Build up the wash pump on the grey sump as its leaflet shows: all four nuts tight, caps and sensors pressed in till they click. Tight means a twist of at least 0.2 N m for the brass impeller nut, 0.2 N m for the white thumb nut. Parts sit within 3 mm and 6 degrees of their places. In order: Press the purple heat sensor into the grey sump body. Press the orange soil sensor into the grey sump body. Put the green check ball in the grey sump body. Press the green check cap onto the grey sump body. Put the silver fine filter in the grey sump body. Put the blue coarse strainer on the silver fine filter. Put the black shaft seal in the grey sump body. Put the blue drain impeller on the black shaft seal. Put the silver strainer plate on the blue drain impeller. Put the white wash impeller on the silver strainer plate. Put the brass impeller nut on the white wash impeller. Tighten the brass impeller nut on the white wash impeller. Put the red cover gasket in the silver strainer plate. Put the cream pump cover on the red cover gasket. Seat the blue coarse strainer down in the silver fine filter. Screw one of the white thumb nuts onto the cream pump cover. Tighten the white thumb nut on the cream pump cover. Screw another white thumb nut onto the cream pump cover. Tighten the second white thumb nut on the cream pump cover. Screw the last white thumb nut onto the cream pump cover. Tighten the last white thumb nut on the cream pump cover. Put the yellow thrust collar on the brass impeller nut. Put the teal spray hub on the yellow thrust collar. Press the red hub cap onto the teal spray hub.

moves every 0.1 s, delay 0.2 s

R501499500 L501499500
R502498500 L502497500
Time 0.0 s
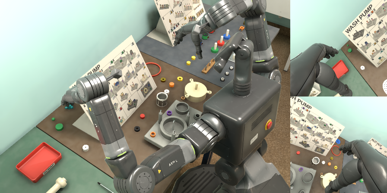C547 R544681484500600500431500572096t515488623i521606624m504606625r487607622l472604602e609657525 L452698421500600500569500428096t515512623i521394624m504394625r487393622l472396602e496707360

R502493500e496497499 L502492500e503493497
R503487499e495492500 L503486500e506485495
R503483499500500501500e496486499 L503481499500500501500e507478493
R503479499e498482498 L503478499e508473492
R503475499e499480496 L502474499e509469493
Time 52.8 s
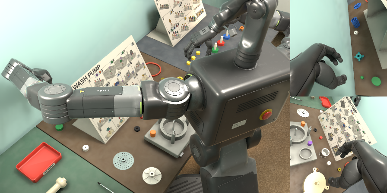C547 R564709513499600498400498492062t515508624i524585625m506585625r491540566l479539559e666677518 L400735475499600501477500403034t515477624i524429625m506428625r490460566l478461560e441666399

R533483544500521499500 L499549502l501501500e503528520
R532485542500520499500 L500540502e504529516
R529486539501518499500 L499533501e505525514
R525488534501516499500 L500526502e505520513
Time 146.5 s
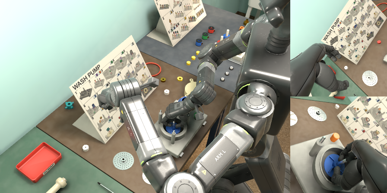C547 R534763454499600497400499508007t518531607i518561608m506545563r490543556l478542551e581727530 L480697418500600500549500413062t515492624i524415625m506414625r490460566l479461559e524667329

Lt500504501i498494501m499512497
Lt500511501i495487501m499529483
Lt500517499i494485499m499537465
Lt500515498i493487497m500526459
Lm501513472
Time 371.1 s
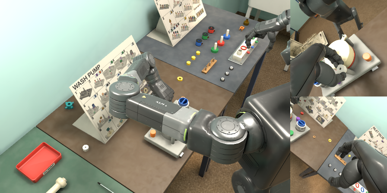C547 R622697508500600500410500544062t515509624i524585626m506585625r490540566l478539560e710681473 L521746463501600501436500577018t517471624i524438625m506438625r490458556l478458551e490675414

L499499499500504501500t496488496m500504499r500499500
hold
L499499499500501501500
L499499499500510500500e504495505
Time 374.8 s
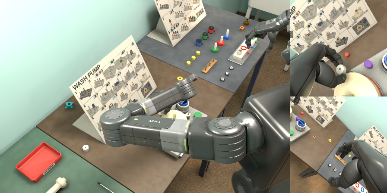C547 R622697508500600500410500544062t515509624i524585626m506585625r490540566l478539560e709681473 L521746463500600500580500440024t516473624i523435626m506434625r490459565l479461559e482688393

L499499497500556500500t499501500i500507500m500506500
L500499498500552500500t500496499i500503499m500502499
L501500498500547500500t501491498i499506497m500502498r500500499l500500498e493476481
L502500498500543499500t501485496i498509496m500503498r500500497
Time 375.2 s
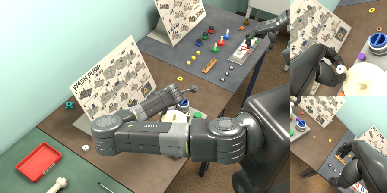C547 R622697508500600500410500544062t515509624i524585626m506585625r490540566l478539560e710681473 L520746463499600500522500402020t515473625i524438627m506439626r490459565l479461559e476679378

L502498499500539499500i498510496l501500497
L502498499500536499500t498489497r500500497
L501498499500534499500r500500497l501499498
L501498498501534499500i499511497l500500498
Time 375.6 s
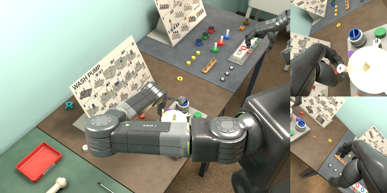C547 R622697508500600500410500544062t515509624i524585626m506585625r490540566l478539560e710681473 L520746463499600499465499406017t517470624i524437626m506439625r490459563l479461557e475672377

L501499498501535500500t497489497r500500497l500500498
L501499498500535500500e503503516
L501499499500540500500t495489497r500499497l500499498
L500499499500548500500
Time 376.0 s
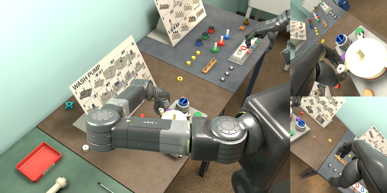C547 R622697508500600500410500544062t515509624i524585626m506585625r490540566l478539560e710681473 L520746463500600500426500433017t519470624i524437626m506439625r490460560l479460554e475672381

L501499498500554500500
L501499498499557500500t493489497r499499498l500499498e517506545
L500499499500557500500
L499499500500557501500
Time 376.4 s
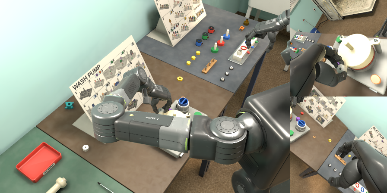C547 R622697508500600500410500544062t515509624i524585626m506585625r490540566l478539560e710681473 L521746463500600500400500494016t520470624i524438626m506439625r490459557l479459552e480676396

L500499500500557501500t491489496i498508497m500504498r500499500e525498544
L500499501500557501500
L501499503500545501500t489491497i499505499m500506498r500499500
L502498503500524501500
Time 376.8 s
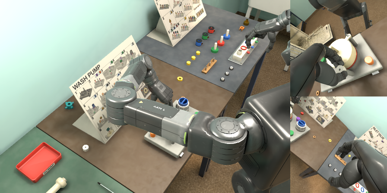C547 R622697508500600500410500544062t515509624i524585626m506585625r490540566l478539560e709682473 L520746462501600500425501567013t521468624i523442625m506438625r490458556l478459551e489676413

hold
Lm500507497
hold
L504499502502507500500
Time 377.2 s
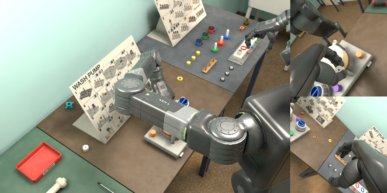C547 R622697508500600500410500544062t515509624i524585626m506585625r490540566l478539560e709681473 L520746462500600499449501586012t522466623i523442625m506437626r490457556l478459551e492676416

L504499503502518500500
L504498503501521500500e509494512
hold
hold
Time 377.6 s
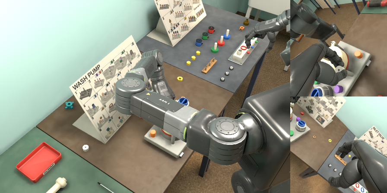C547 R622697508500600500410500544062t515509624i524585626m506585625r490540566l478539560e709681473 L520746462500600499462501593011t523466623i523442625m506438625r490457556l478459551e493675419

hold
L505498502502501501500t493497499i500502499m500506498
L505498502502498501500t497499500i500501500m500502500
L504499502501478500500t500501500i500499500m500499500
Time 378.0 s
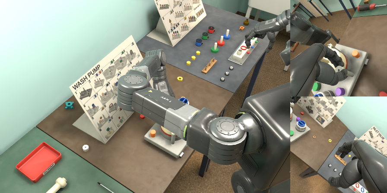C547 R622697508500600500410500544062t515509624i524585626m506585625r490540566l478539560e710681473 L520746462500600499468501595010t524465623i523443625m506438625r490457556l478459551e494675419

L504499502501456500500i500499500m500498500
L503499502501443500500t498502500i499498500e478504469
L502499501501440500500t498502500i499499500m500498500
L500499500501439500500t496505500i499495499m500495500r500501501l500501501e474499456
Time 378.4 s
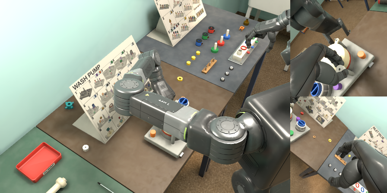C547 R622697508500600500410500544062t515509624i524585626m506585625r490540566l478539560e710681473 L521746463500600499427500569016t525468624i524438626m506435625r490457556l478459551e489676412

L500499499501439500500t493510501i499489499m500493500r500501502l501502503
L499498499501439500500t491511500i500488499r500502506l501502505
L499498499501445500500t493506500i500494500r500501504e483492454
L499499499501464499500t497500500i501500500
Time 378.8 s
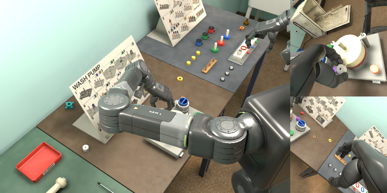C547 R622697508500600500410500544062t515509624i524585626m506585625r490540566l478539560e710681473 L521746463499600499400499490034t518478624i523428625m506429625r490459559l479461554e479676393

L500499499501485499500r500502503l500500502
hold
Lr500501503l500500502
Ll500500502
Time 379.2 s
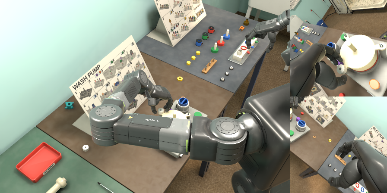C547 R622697508500600500410500544062t515509624i524585626m506585625r490540566l478539560e710682473 L521746463500600500409500459035t515478624i524428625m506428626r490461563l479461557e477674386

Lt500495500i500504500m500505500r500499502l500500502
hold
Li500504500m500506500
Lt500496500i500504500m500506500
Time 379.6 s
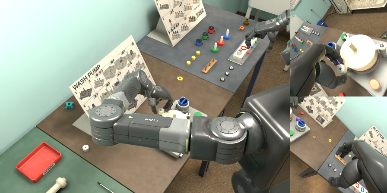C547 R622697508500600500410500544062t515509624i524585626m506585625r490540566l478539560e709682473 L521746463500600500409500459028t515475624i524431625m506432626r490460566l478461559e477674386

Lt500496500i500504500m500506500
Lt500496500i500504500m500506500
Lt500501500i500504500m500501499
Li500505500m500500499
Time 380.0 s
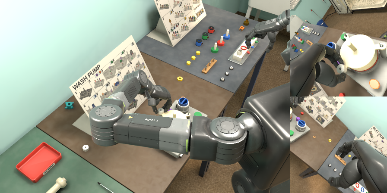C547 R622697508500600500410500544062t515509624i524585626m506585625r490540566l478539560e709681473 L521746463500600500409500459020t515472625i524436625m506437626r490460566l478461559e477674386

Lt500498500i499500500m500503499
Lt501486496i499505498m500509497r500500499l501500499
Lt502478493i498509496m499512495r500500497l501500497
Lt502478493i498510497m499512495
Li498510497r500500497l501500497
L501499499500502500500t501479493m500512495r500500497l501499498
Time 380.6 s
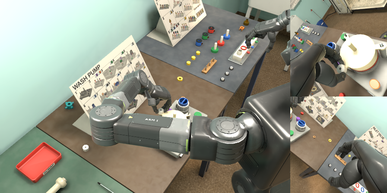C547 R622697508500600500410500544062t515509624i524585626m506585625r490540566l478539560e710681473 L521746463500600500409500459017t516470624i524437625m506439625r490460563l479461557e477674386

L501499498500507500500t502478492i499511496l501499498
L501499498500512500500t502477492r500500497l500500498
L501499498500515500500t502475491i498511496m499513494l500500498
L501499498500513500500t501473489i498513495m499515493r500499497l500500498
